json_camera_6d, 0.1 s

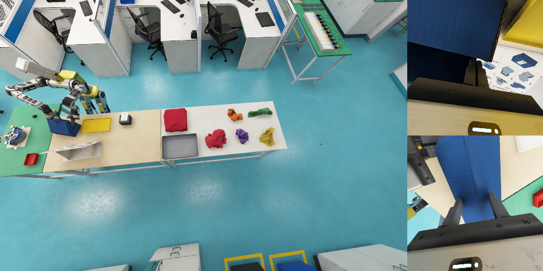R -1654 -168 1606, -8 60 80, -13 79 -60, 56. L -1551 -123 1671, -14 99 3, 99 14 1, 2. Base. Camera 1682, 4 -34 -94
{"right": {"position": [-1.654, -0.168, 1.606], "rotation": [0.989, 0.148, -0.018, -0.128, 0.786, -0.604], "gripper": 0.056}, "left": {"position": [-1.551, -0.123, 1.671], "rotation": [-0.009, -0.029, 1.000, 0.990, 0.144, 0.013], "gripper": 0.002}, "base": [0.000, 0.000, 0.000]}

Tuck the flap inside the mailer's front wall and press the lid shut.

{"right": {"position": [-1.657, -0.153, 1.612], "rotation": [0.989, 0.149, -0.016, -0.135, 0.839, -0.528], "gripper": 0.056}, "left": {"position": [-1.551, -0.123, 1.670], "rotation": [-0.009, -0.035, 0.999, 0.990, 0.141, 0.014], "gripper": 0.000}, "base": [0.000, 0.000, 0.000]}
